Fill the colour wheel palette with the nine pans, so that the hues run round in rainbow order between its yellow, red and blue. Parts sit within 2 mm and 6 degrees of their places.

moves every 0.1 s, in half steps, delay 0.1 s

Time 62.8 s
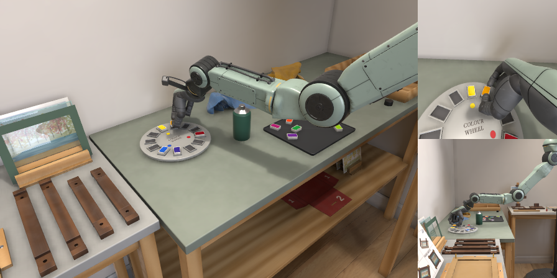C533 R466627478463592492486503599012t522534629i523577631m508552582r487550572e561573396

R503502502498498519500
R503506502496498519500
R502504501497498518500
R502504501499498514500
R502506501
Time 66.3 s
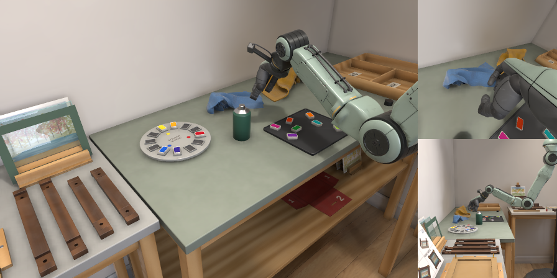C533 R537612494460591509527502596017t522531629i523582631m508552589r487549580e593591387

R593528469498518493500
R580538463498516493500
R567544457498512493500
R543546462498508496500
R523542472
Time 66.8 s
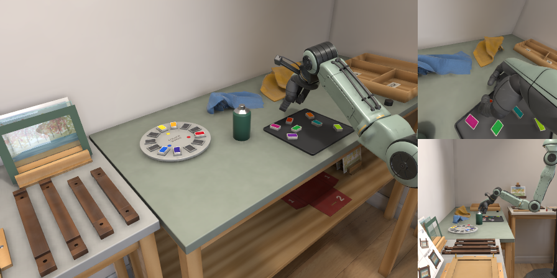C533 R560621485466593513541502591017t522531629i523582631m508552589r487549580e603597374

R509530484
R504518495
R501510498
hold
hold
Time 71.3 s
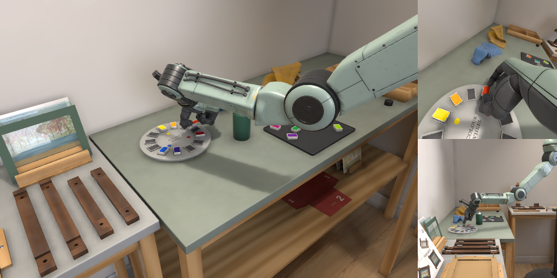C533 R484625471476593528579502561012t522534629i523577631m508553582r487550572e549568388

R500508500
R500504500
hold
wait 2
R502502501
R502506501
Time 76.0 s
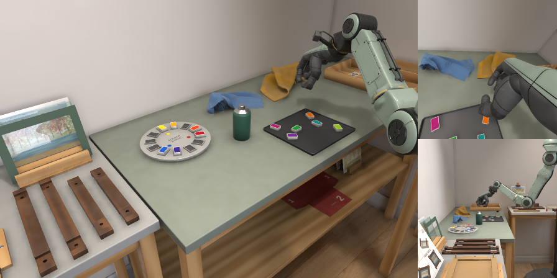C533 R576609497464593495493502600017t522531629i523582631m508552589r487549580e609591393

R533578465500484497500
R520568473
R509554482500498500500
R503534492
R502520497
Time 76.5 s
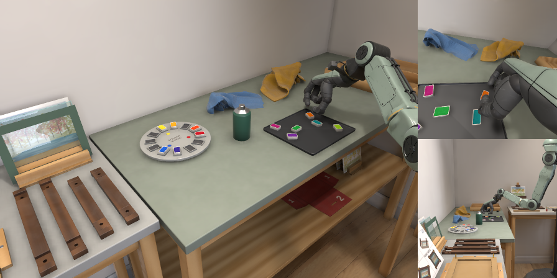C533 R583627490465593492483502599017t522531629i523582631m508552589r487549580e613595382

R500508500
hold
hold
R500500500
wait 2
R501506498
R501512498
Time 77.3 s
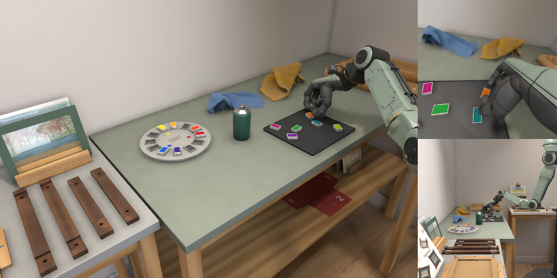C533 R583628490465593492484502599017t522531629i523582631m508552589r487549580e613596381

R501512498
R498510499t500502500i500498500
R498506499t500505500i501494500
R500504500
Ri501494500
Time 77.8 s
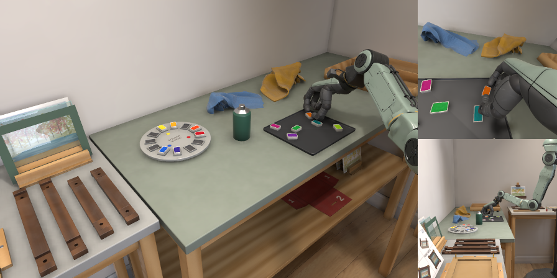C533 R583631489465593492484502599013t522533629i523578631m508552589r487549580e613596381

Rt500498499i500499499
Rt500500498i500497498m500500498r500500498
Rm500500496r500500496
Rt500503499
R500496500m500500496r500500496
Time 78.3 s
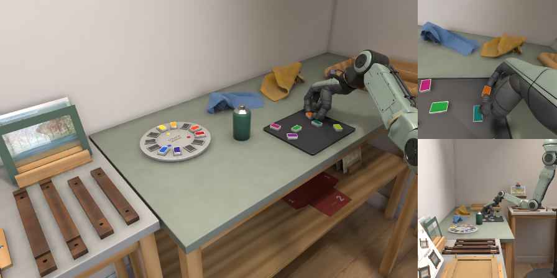C533 R583631489465593492484502599013t522532628i523576630m508552587r487549578e613596381

R500494500m500500496
R498486503r500501497
R494476508m500501498
R480464520500502500500
R460456530500504500500
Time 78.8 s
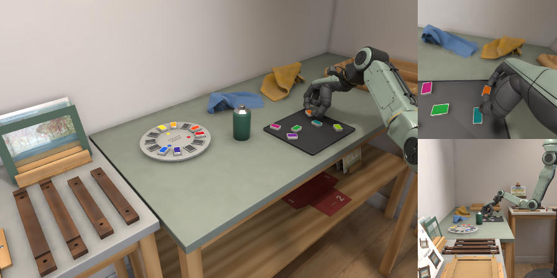C533 R582628490465593492484502599012t522534629i523577631m508552582r487549573e613596382

R435456534500508500500
R415460531500514500500
R403468523500516500500
R398476514500516500500
R394480508502516501500
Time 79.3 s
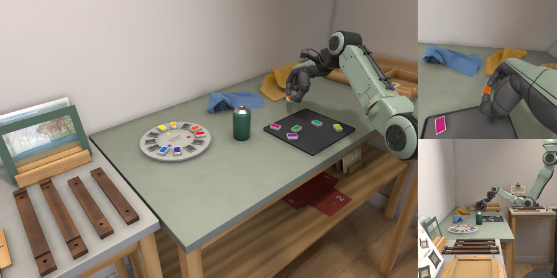C533 R564618498465593495493503600012t522534629i523577631m508553582r487550573e606592391

R395486504502516501500
R396488500502516501500
R395492494502514501500
R393494490502514501500
R394498486499516502500
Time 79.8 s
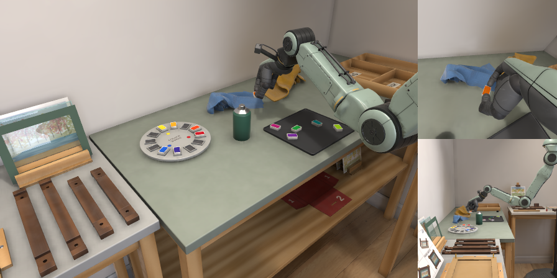C533 R534614499464593501508502600012t522534629i523577631m508553582r487550573e592588394

R394500481500516500500
R396502480502516501500
R398504474502516501500
R398508469500514500500
R400512463500514500500
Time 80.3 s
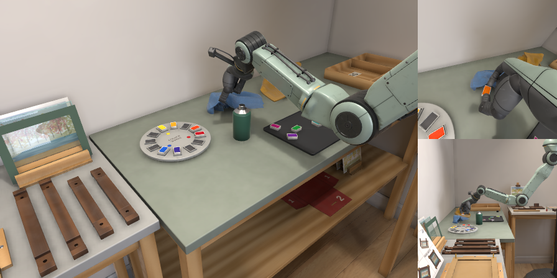C533 R505614494464593506523502597012t522534629i523577631m508553582r487550573e576582395

R405518460502516501500
R411524452502514501500
R424530448500512500500
R447534453499508502500
R470536463
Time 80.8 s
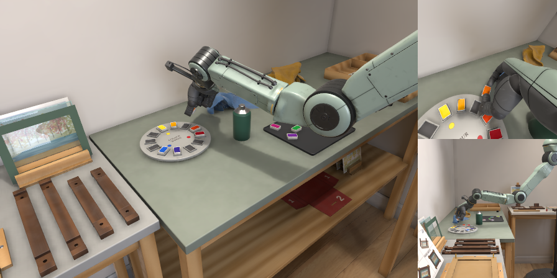C533 R479621481465593512537502593012t522534629i523577631m508553582r487550573e558574391

R490528477
R499518492
R501510498
hold
R500500500
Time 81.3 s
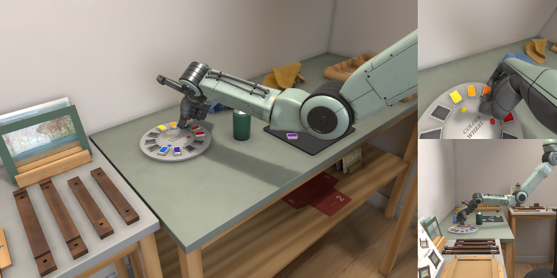C533 R476627477464593512537503593012t522534629i523577631m508553582r487550573e558575389

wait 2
R500504500
R500508500
R500508500
R500508500
R500506500
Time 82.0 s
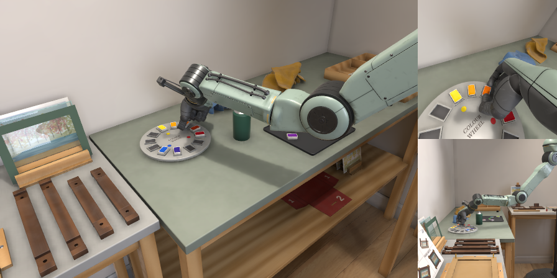C533 R476628477464593512537503593012t522534629i523577631m508553582r487550573e558575389

R500504500t500501499i500497499
Rt500501500i500499500
R500498500t500499500i500501500
hold
Rt500498500i500502500
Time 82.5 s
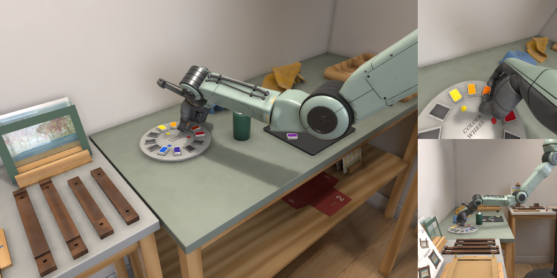C533 R476629477464593512537503593013t522534629i523578631m508553582r487550573e558575389

Rt500497500i499504500m500500503r500499503
Rt500498500m500499505r500499505
Ri500502500m500499506r500499505
R500498500m500500505r500500504
R500494503
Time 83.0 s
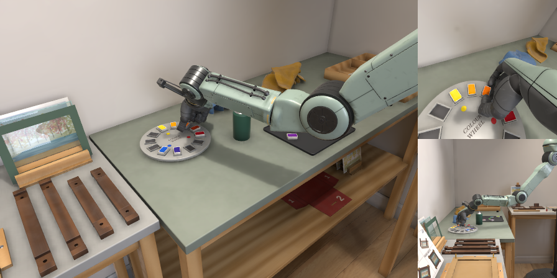C533 R476629477464593512537503593017t522531629i523582631m508552586r487548577e558575389

R501486508
R505480516500498500500r500500501
R517476535500492500500
R530472550500482500500
R546472559500472500500
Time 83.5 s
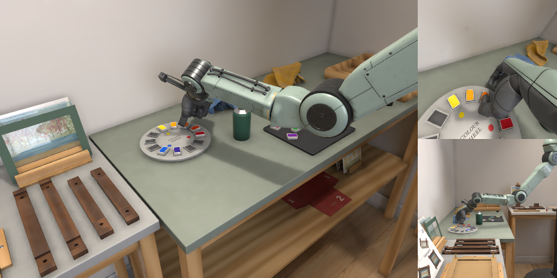C533 R478624483464593510533503594017t522531629i523582631m508553589r487549580e561574393

R561478558501466498500
R573480552500464500500
R581484543500464500500
R585488533500462500500
R586494524498462499500
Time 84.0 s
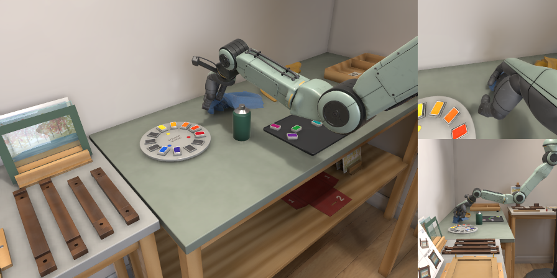C533 R495619495463593500505502600017t522531629i523582631m508553589r487549580e573578399

R589496514501462498500
R589498504501462498500
R589500494498462499500
R587504487498462499500
R586508479500462500500
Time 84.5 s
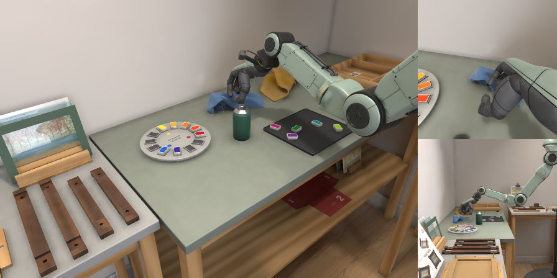C533 R519617498467593487469502595017t522531629i523582631m508553589r487549580e588583402

R583508469498462499500
R577512457500462497500
R570516450500462497500
R560522440498464499500
R548524436498466499500
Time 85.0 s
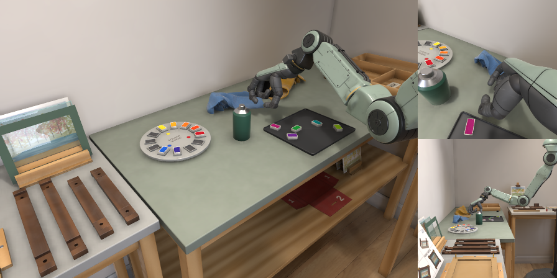C533 R542620488474594478438501578017t522531629i523582631m508553589r487549580e600587399

R531528441498476499500
R517530450497488498500
R508526466
R502516484
R499510494
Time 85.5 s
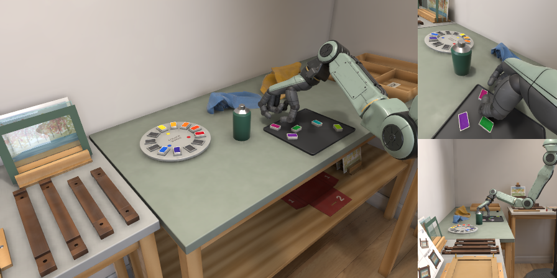C533 R550627473479594473425502566017t522531629i523582631m508553589r487549580e605592390

R500506500
R500502500
hold
hold
hold
R500506500
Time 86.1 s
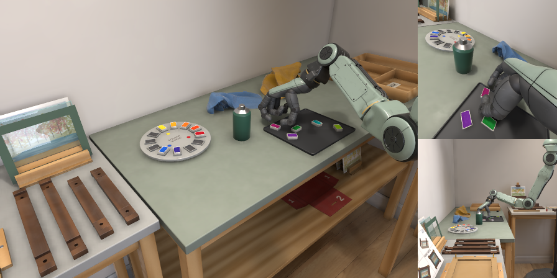C533 R550628473480594473425503566017t522531629i523582631m508553589r487549580e605592390

R501512498500502500500
R501512498
R500510500t500502500i500498500
Rt500505500i500495500
R500504500i500495500
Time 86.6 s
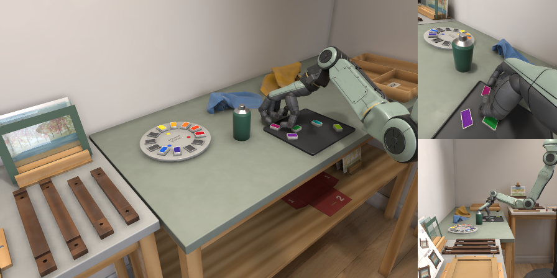C533 R550631473479594473425503566015t522532629i523580631m508553589r487549580e605593389

Ri501495500
Rt500498500i500499500
Rt500500498i500497498m500500499r500500498
Ri500498498m500500496r500500496
Rt501502499i501497499
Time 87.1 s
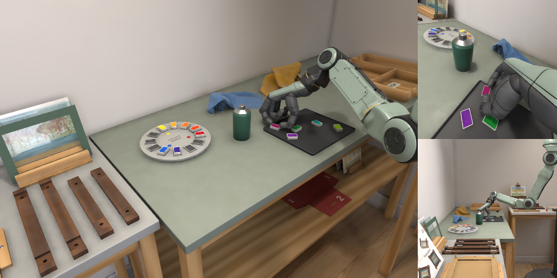C533 R550631473479594473425503566013t522533628i523577630m508553589r487549579e605593389

R500498500m500500496r500500496
R498494499t500502500m500500496
R498484499r500501497
R500472500m500500497
R497450500500498500500
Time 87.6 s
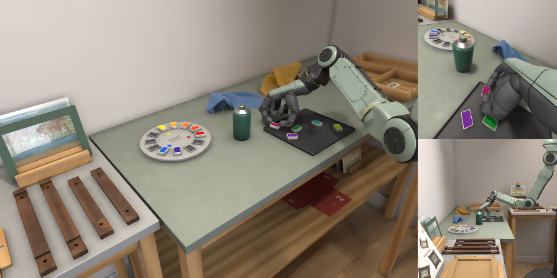C533 R550628473479594473425503566012t523533629i524577631m508553582r487549573e605592389

R494430498500496500500
R482414494500494500500
R470406490500490500500
R454406488499488502500
R440414483497490500500
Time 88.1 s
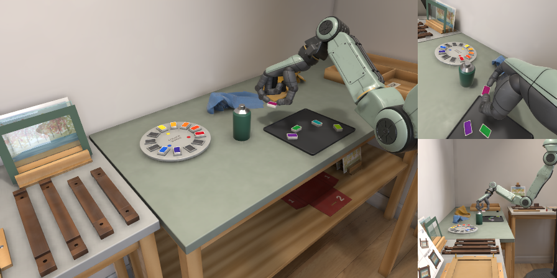C533 R545607471481594472421502562012t522533629i524577631m508553581r487550573e603590394

R427426478497490500500
R416440472499490502500
R407458471499490502500
R403476470500490500500
R401496469500490500500
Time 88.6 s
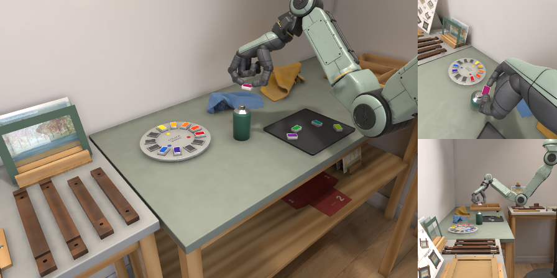C533 R523591464483594470416503554012t522533629i524577631m508553581r487550573e591583402

R399512468499490502500
R404532471499490502500
R411550472500490503500
R424568475500490503500
R437582481500492503500
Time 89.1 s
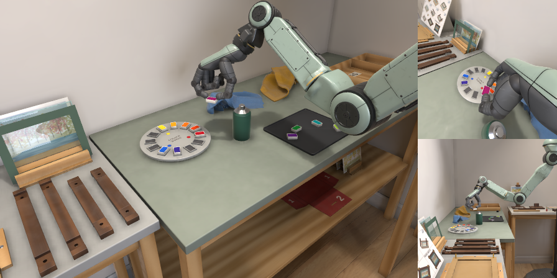C533 R497599456487594467411503545012t522533629i524577631m508553581r487550573e579580401

R455592487500492503500
R470596490500492503500
R484584495
R496566499502500501500
R502544501
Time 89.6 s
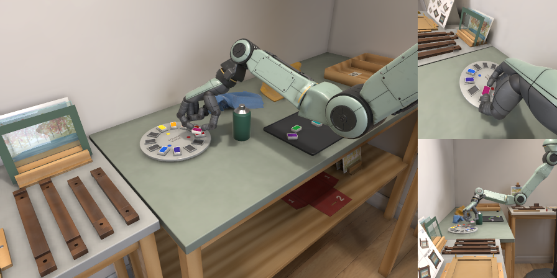C533 R487621453488593466408503539012t522533629i524577631m508553581r487550573e576580398

R502524501
R502512501
R500506500500500500500
R500502500
hold
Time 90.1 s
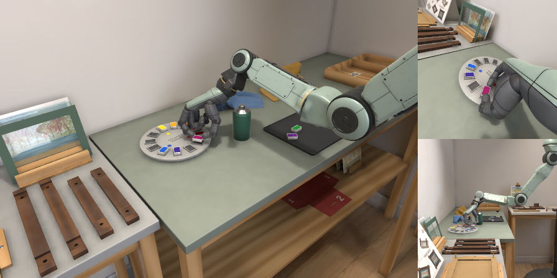C533 R487627453488593466408503539012t522533629i524577631m508553581r487550573e576581397

hold
R502504501
R502508501
R499510502
R499508502
R500504500
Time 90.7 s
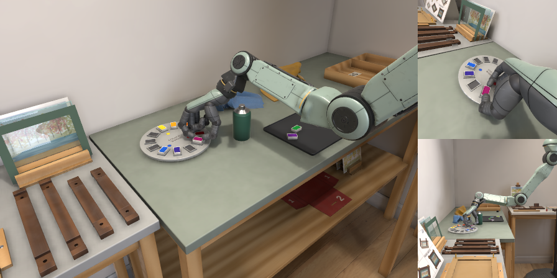C533 R487628453488593466408503539012t522533629i524577631m508553581r487550573e576581397

R500504500i500498499
R500502500t500501500i500499500
R500498500t500499500i500501500
hold
Rt500498500i500502500
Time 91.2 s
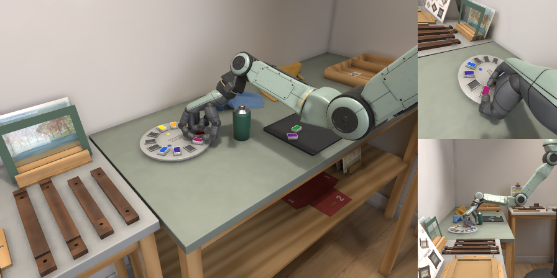C533 R487629453488593466408502539013t522533629i524577631m508553581r487550573e576581397

Rt500497500i499504500m500500504r500499503
Rt500498500m500500506r500499505
Rm500500506r500499505
R500498500m500500504r500500504
R500494500m500500503
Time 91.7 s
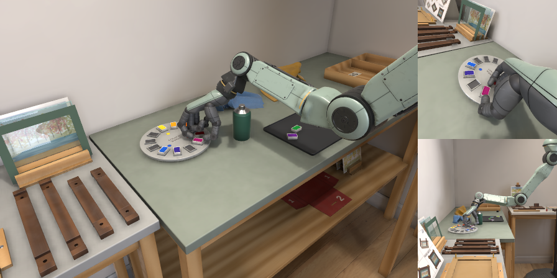C533 R487629453488593466408502539017t522530629i523581631m508553587r487548577e576581397

R502486497
R503476492502500501500r500500501
R510462480508500503500
R520450470512500504500
R536452462517498508500
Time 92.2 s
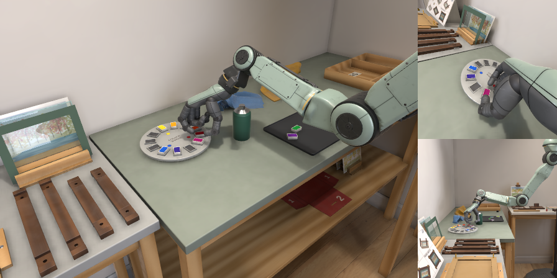C533 R488622450487594470408499539018t522530629i523581631m508553589r487549580e578583395

R549456461520498510500
R560462463522498511500
R577466467524496511500
R594472470527492510500
R603480479528490506500
